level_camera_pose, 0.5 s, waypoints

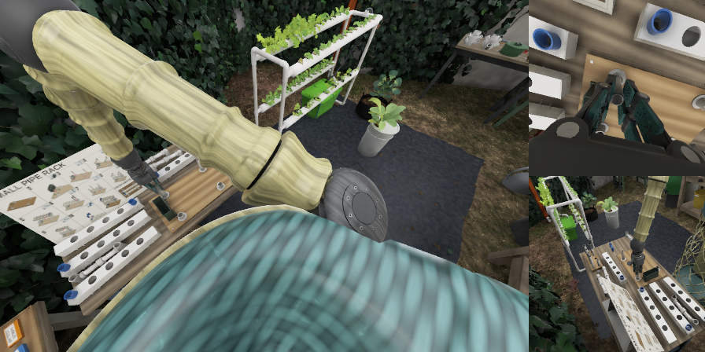R -528 745 434, 0 100 0, 70 0 72, 15. Base. Camera 853, 0 83 55, 100 0 0
R368686358500600500570500572015 B500500500

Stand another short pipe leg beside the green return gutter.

R368690358500600500570500571000 B500500499
